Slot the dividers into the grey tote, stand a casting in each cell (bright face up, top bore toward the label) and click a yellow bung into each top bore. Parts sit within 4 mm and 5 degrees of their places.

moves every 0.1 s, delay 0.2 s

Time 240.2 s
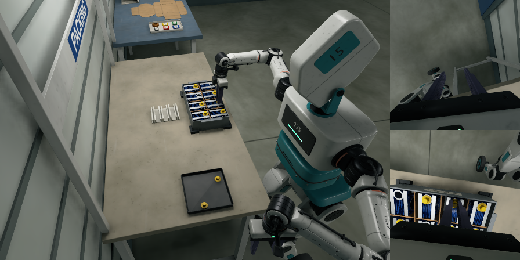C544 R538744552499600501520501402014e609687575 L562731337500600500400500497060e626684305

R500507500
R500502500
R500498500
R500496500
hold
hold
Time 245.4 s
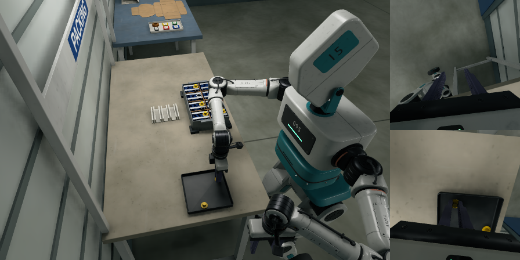C544 R531761430500600500513500401015e531686504 L561731337500600500400500497060e626684305

R500501501
R500493501
R500482501
R500465502
R499453506
R496452519
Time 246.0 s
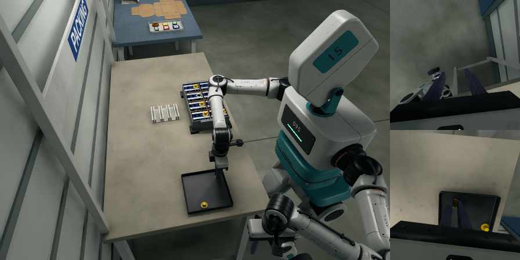C544 R531756430500600500513500401014e531684505 L561731337500600500400500497060e626684305

R494459533500499499500
R492476548
R490492559501499500500e516498555
R488500563501499500500e522501558
R488501564
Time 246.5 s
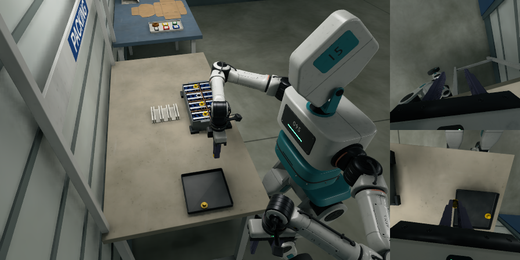C544 R527736451500600499514500401014e537675526 L561731337500600500400500497060e626684305

R489501564501499499500
R489500564501498500500
R488500563
R488500563501499500500
R489501564
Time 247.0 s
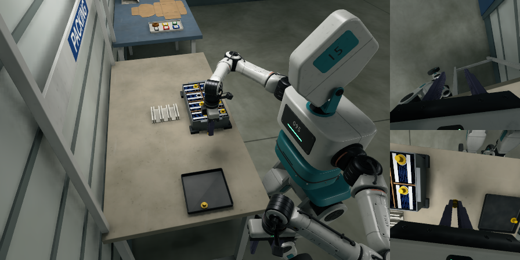C544 R522736483500600499516499401014e551678549 L561731337500600500400500497060e626684305

R489501564501499500500
R488500564
R488500563501499500500
R488500563
R488500563501499500500
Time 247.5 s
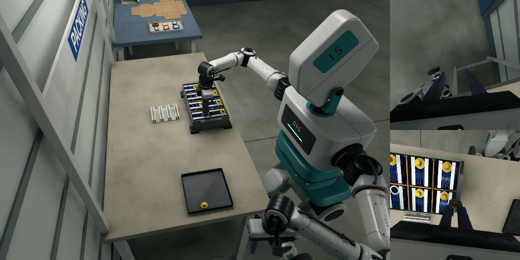C544 R517736518500600499518499402014e572682565 L561731337500600500400500497060e626684305

R489500563
R489500563501499501500
R489502560
R489505554
R491509539
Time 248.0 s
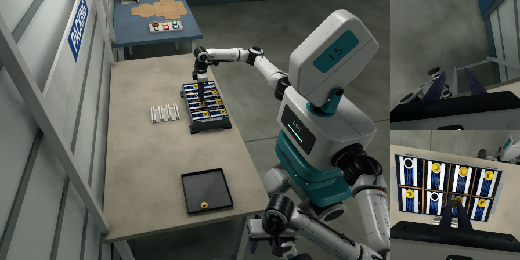C544 R511736557500600499520499402014e584683571 L561731337500600500400500497060e626684305

R495512523
R497508509
R498502502
hold
hold
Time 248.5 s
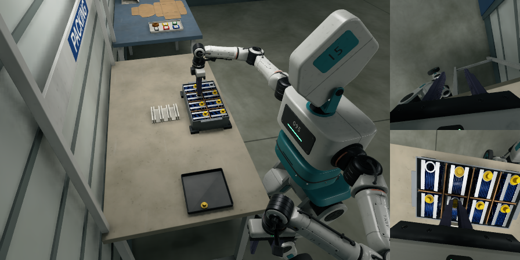C544 R509740569500600500520500402014e584683571 L561731337500600500400500497060e626684305

R500500499
hold
R500502500
R501505499
R501507499
R501508500
R501508500
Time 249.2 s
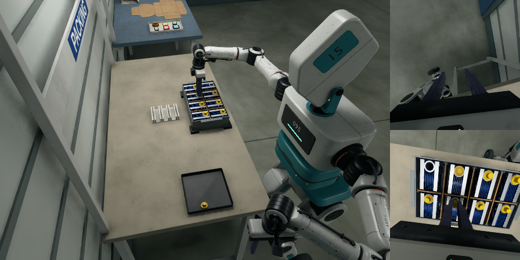C544 R509742568500600500520500402014e584683571 L561731337500600500400500497060e626684305

R500509500
R500509500
R500513500
R500515500
hold
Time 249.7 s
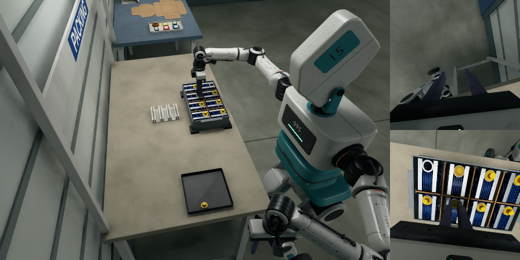C544 R510744568499600501520501402014e585683571 L562731337500600500400500497060e626684305

R500512500
R500507500
R500502500
R500498500
R500496500
hold
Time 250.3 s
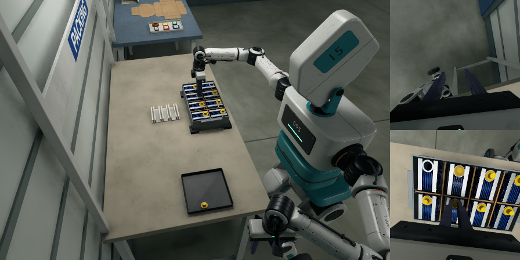C544 R510744568500600500520500402014e584683571 L561731337500600500400500497060e626684305

hold
hold
R500502500
R500504499500500500510
R500503500
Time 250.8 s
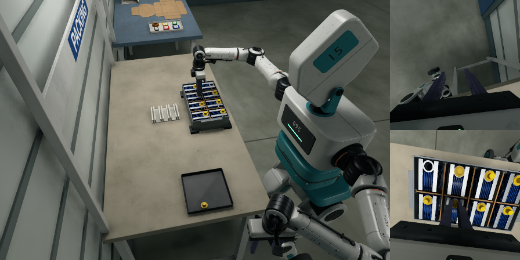C544 R510744568500600500520500402014e584683571 L561731337500600500400500497060e626684305

R500502500
hold
R500502500
hold
R500501500
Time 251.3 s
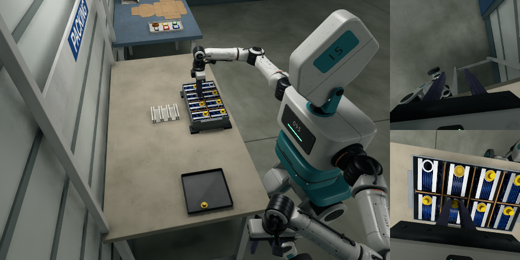C544 R510744568500600500520500402024e584683571 L561731337500600500400500497060e626684305

R500494500
R500484500
R500470499
R500462496
R501470480
R502483463500502500500
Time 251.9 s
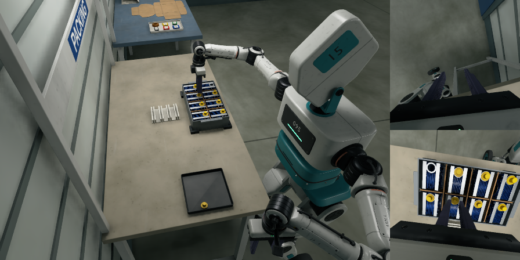C544 R509733568500600500520500402024e583683570 L561731337500600500400500497060e626684305

R502491448500505500500
R503495439499507499500
R504498436499510499500
R503499436500513500500
R503499436500515500500e475497486
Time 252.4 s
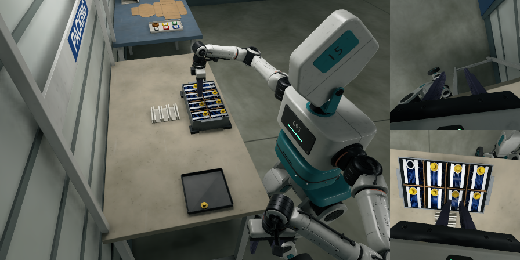C544 R510727543500600500511500401024e578682569 L561731337500600500400500497060e626684305

R504500435499517499500e472495482
R503500435499517499500e469495479
R503500436499517500500
R503500436499517500500
R503500436499517500500
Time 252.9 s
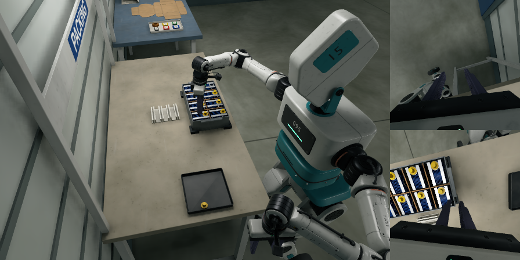C544 R511727507500600501482501402024e563681560 L561731337500600500400500497060e626684305

R503500436499517500500
R504500436499517500500
R504501436499517500500e472492454
R503500436499517500500
R503499436499517500500
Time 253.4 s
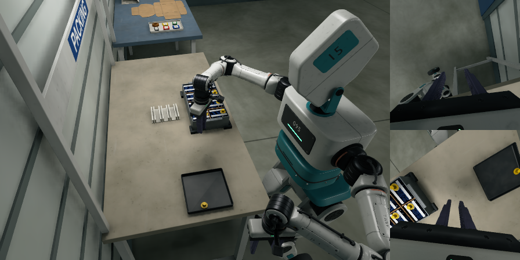C544 R512727468500600501448501414024e541678535 L561731337500600500400500497060e626684305

R503500436499517500500
R503502436499516501500
R503503436500516501500
R503506437500517501500
R502511437499516501500
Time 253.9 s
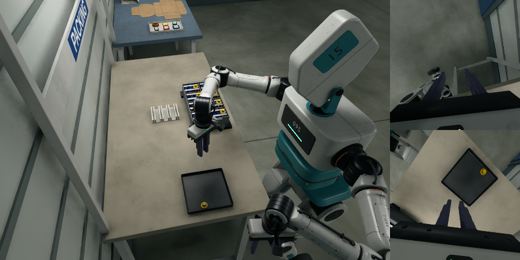C544 R513727436500600500426501432024e532675510 L561731337500600500400500497060e626684305

R502518439499514500500
R502525444499511500500
R502534454499508501500
R500540467499505501500
R499536481
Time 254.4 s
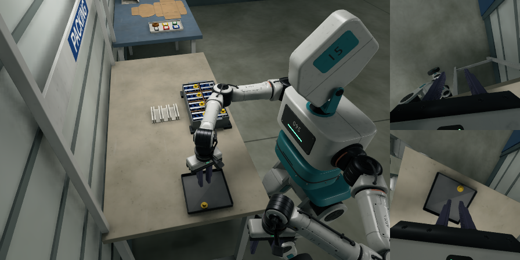C544 R514737403501600501411502454024e533677477 L561731337500600500400500497060e626684305

R499526493
R499514499499500501500
hold
hold
hold
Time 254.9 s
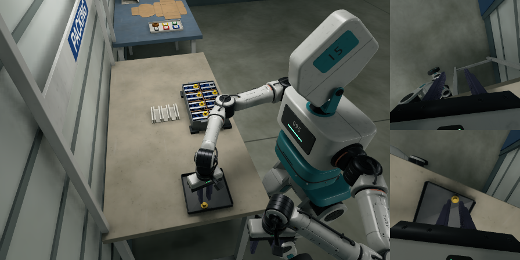C544 R514751396500600500410500457024e536684467 L561731337500600500400500497060e626684305

R500509500
R500519500
R500523499
R500522499
R500515500
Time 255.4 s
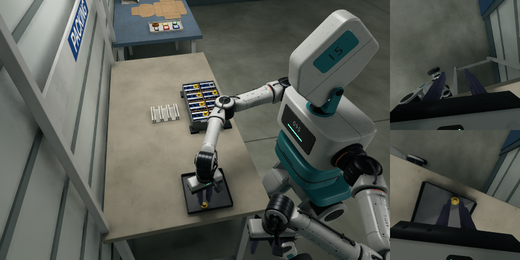C544 R514757396500600500410500457024e536688468 L561731337500600500400500497060e626684305

R500509501500500500476
hold
R500502500
hold
hold
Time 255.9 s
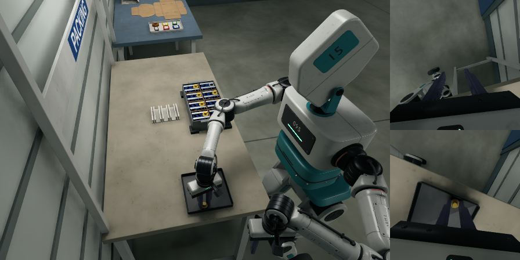C544 R514761396500600500410500457024e536690467 L561731337500600500400500497060e626684305

hold
R500501500
R500495500
R500486500
R500471502
R501459506
R501455520500498500500
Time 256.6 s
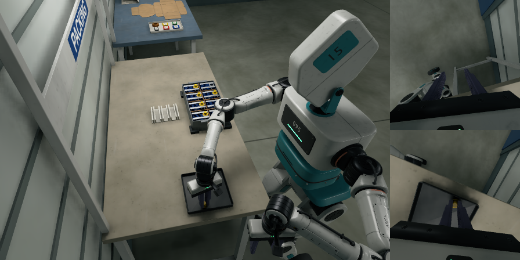C544 R514759396500600500410500457014e536688468 L561731337500600500400500497060e626684305

R501459536500497500500
R502471549500496499500
R503484557501494499500
R504494561501492499500
R504499562501491499500
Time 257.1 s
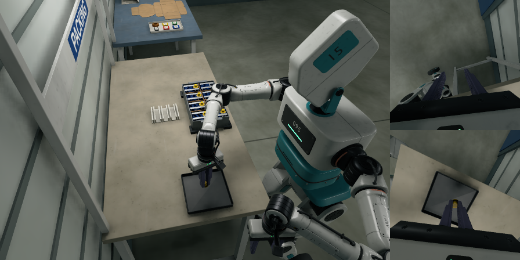C544 R515738410499600499412499453014e532678484 L561731337500600500400500497060e626684305

R503501563501490499500
R503501563501490499500
R504501563501490499500
R504501562501489499500
R503501562501489499500
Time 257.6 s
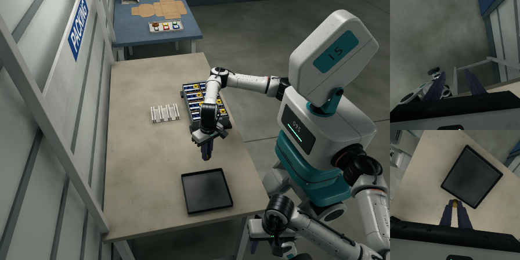C544 R518736447499600499422499437014e535680524 L561731337500600500400500497060e626684305

R503501562501490499500
R504501562501490499500
R504500562501490499500
R503500561501490500500
R503500561501490500500
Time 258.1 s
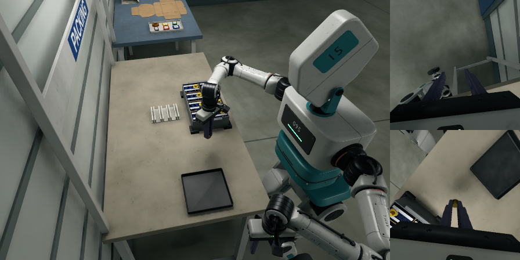C544 R521736481500600499436499423014e553682552 L561731337500600500400500497060e626684305

R503500561501490500500
R503500561501489499500
R503501562501489500500
R503500561501490500500
R503500561501490500500
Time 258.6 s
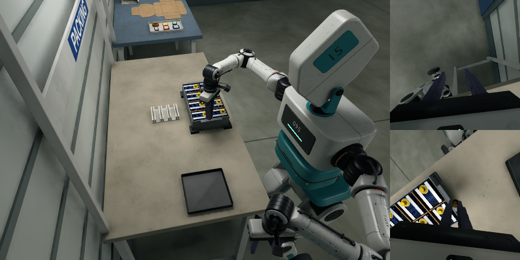C544 R523736512500600500451500413014e573683566 L561731337500600500400500497060e626684305

R503500561500490500500
R503500561500490500500e530503508 Le500500499
R503500561501490500500e525503506
R503500561501490500500e520502505
R503500561501491500500e515501502
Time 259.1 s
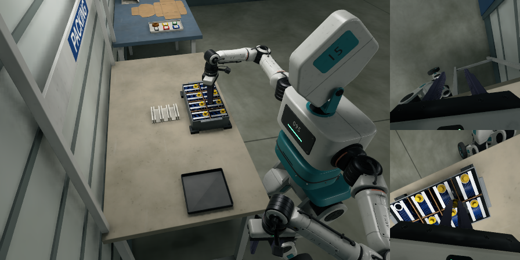C544 R526736549500600499470499405014e596683574 L561731337500600500400500497060e626683305

R502500561501493501500
R502500560501494501500
R502503556502496500500
R502506549502497500500
R501509534
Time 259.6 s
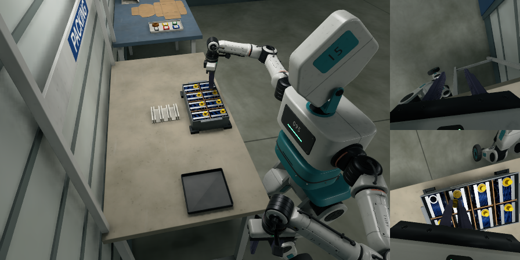C544 R528736579500600499483499401014e601683574 L561731337500600500400500497060e627683305

R500510520
R499507509
hold
hold
hold
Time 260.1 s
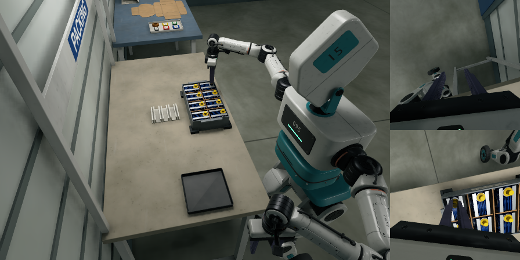C544 R529740596500600500485500401014e601683574 L561731337500600500400500497060e627683305

hold
hold
R500500499
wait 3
R500503500
R500507500
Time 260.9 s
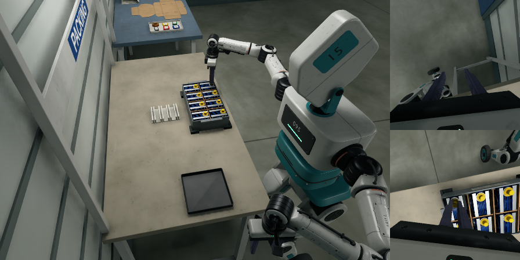C544 R529740596500600500485500401014e601683574 L561731337500600500400500497060e626683305

R501508500
R501508500
R500509500
R500510500e501504501
R500512500
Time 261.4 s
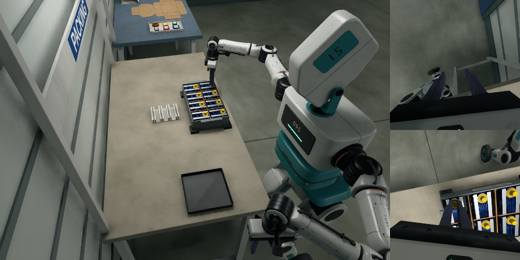C544 R529744596500600500485500401014e601683574 L561731337500600500400500497060e626683305

R500515500
R500515500499500499500
hold
R500510500
R500505500
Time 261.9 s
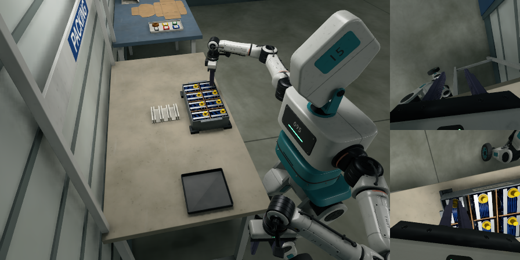C544 R529744596499600501485501401014e601683574 L562732337500600500400500497060e626683305

R500501500
R500498500
R500497500
hold
hold
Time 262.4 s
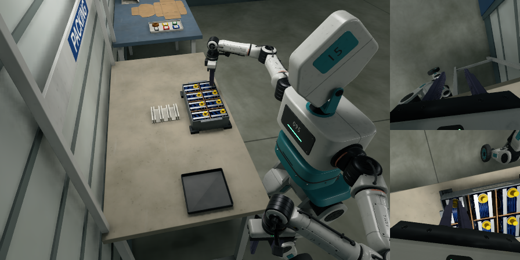C544 R529744596500600500485500401014e601683574 L561731337500600500400500497060e626683305

hold
R499493499
R499488499
R499491500
R500497500
R500498500
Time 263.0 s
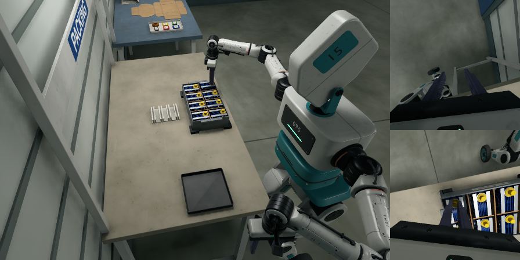C544 R529741596500600500485500401014e600683574 L561731337500600500400500497060e626683305

hold
hold
hold
R500503499
R500507498
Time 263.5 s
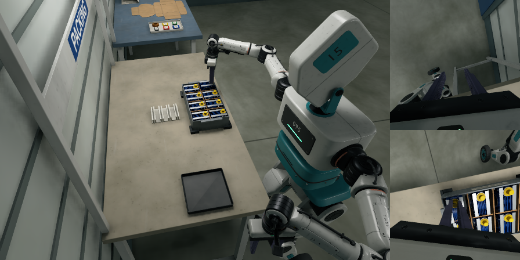C544 R529740596500600500485500401014e600683574 L561731337500600500400500497060e626683305

R500508498
R500507499
R500505500
R500504500500500500510
hold
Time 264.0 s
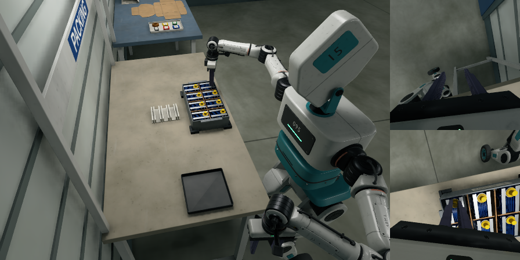C544 R529744595500600500485500401014e601683574 L561731337500600500400500497060e626683305

hold
hold
hold
R500495501
R500486500
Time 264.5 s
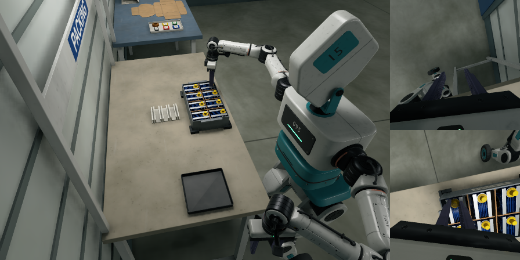C544 R529744595500600500485500401024e601683574 L561731337500600500400500497060e626683305

R501473499
R502463498500500500536
R504457495e494501500
R508457491e497500498
R513469485e507494500
